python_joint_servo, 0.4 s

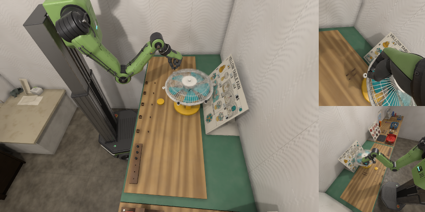R joints 20 -3 116 -101 -7, 525 -136 234, -4 -2 -100, 99 11 -4, 0, tips 16 39 124, 15 61 125, 6 45 62, -10 43 56. Torso joints 868. Base. Camera 362 -919 887, 4 61 -79, 99 -15 -7
arm.servo_j([0.343, -0.048, 2.029, -1.769, -0.114])
arm.gripper.move(0.000)
arm.move_thumb(0.016, 0.039, 0.124)
arm.move_index(0.015, 0.061, 0.125)
arm.move_middle(0.006, 0.045, 0.062)
arm.move_ring(-0.010, 0.043, 0.056)
torso.move(0.868)
base.move(0.000, 0.000, 0.000)

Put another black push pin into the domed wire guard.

arm.servo_j([0.294, -0.050, 2.032, -1.701, -0.115])
arm.move_thumb(0.018, 0.054, 0.119)
arm.move_index(0.018, 0.044, 0.119)
